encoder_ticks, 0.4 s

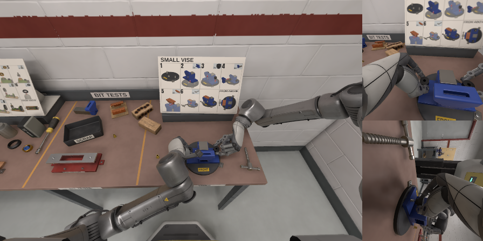R joints 70 54 -116 81 -18 74 -24, 468 -167 60, -7 80 -60, -100 -6 4, 11, tips 15 31 134, 17 68 135, 7 48 68, -11 47 60. L joints 11 12 -62 120 -25 -87 99, 464 -39 62, 24 -47 -85, -91 -42 -2, 11, tips 15 -31 134, 17 -69 136, 7 -49 68, -11 -46 60. Torso joints 729. Base. Camera 132 -2 660, 65 0 -76, -1 -100 0
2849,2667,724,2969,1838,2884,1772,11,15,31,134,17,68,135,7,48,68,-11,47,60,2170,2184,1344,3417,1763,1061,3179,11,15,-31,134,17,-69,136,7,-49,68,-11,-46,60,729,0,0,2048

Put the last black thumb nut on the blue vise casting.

2833,2660,726,2961,1841,2871,1772,0,17,47,130,19,52,131,7,48,68,-11,47,60,2164,2201,1343,3404,1770,1103,3180,0,17,-48,129,19,-52,130,7,-48,68,-11,-46,60,729,0,0,2048
